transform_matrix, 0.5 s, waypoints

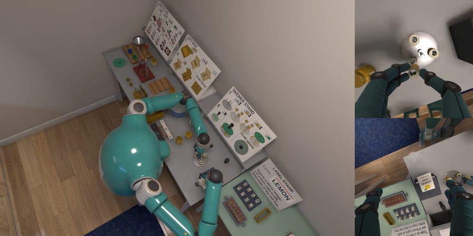R 360 -252 1032, 1 0 -100, 0 100 0, 126, tips 0 -75 146, 12 74 147, -12 74 147. L 406 10 870, 0 0 -100, -20 -98 1, 18, tips 0 19 145, 12 -16 146, -12 -16 147. Base. Camera 54 -447 2280, 17 46 -87, 97 -21 7
right matrix: -1.000 0.000 0.007 0.360 0.000 1.000 0.002 -0.252 -0.007 0.002 -1.000 1.032; gripper: 0.126; thumb: 0.000 -0.075 0.146; index: 0.012 0.074 0.147; middle: -0.012 0.074 0.147
left matrix: 0.980 -0.199 -0.005 0.406 -0.199 -0.980 -0.004 0.010 -0.004 0.005 -1.000 0.870; gripper: 0.018; thumb: 0.000 0.019 0.145; index: 0.012 -0.016 0.146; middle: -0.012 -0.016 0.147
base: 0.000 0.000 0.000

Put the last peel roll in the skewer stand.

left matrix: 0.980 -0.198 -0.004 0.406 -0.198 -0.980 -0.005 0.010 -0.003 0.006 -1.000 0.845; gripper: 0.003; thumb: 0.000 0.017 0.145; index: 0.012 -0.013 0.146; middle: -0.012 -0.014 0.145
